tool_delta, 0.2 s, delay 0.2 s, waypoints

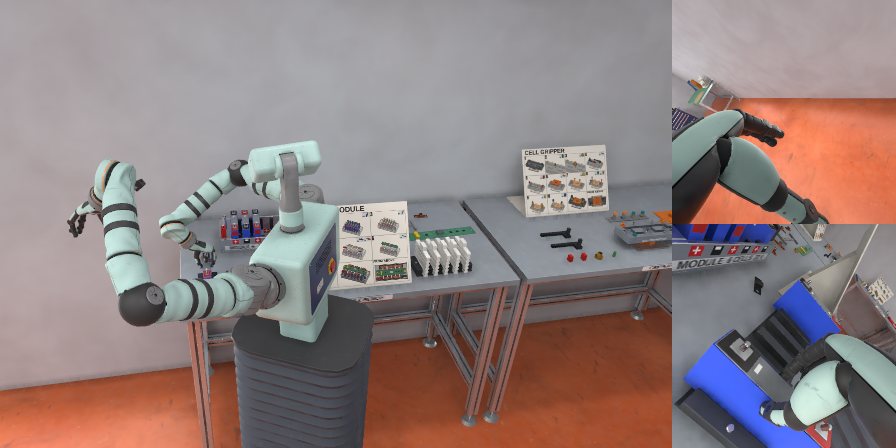R -409 1195 1649, 0 100 0, 98 0 22, 12, tips 13 23 104, 13 57 105, 6 37 60. L -544 761 1156, -1 100 0, 95 1 -30, 81, tips 13 10 103, 18 -89 104, 3 -90 105. Base. Camera 1287, 2 52 85, 100 -4 0

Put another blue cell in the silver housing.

R500500497499500501488t502520493i502482494m500500496 L500500500499500500500 B500500500
